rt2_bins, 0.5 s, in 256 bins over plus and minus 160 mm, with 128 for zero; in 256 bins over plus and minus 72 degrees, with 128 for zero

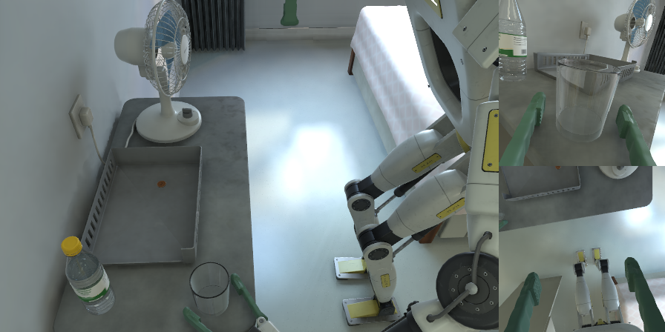R 433 23 470, 0 0 -100, 0 -100 0, 124. L 599 434 25, 61 -79 -6, -79 -61 -2, 106. Camera 543 843 801, -3 -72 -69, -100 4 0

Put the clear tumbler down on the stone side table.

0 128 128 128 128 128 128 0 99 166 171 128 128 128 33
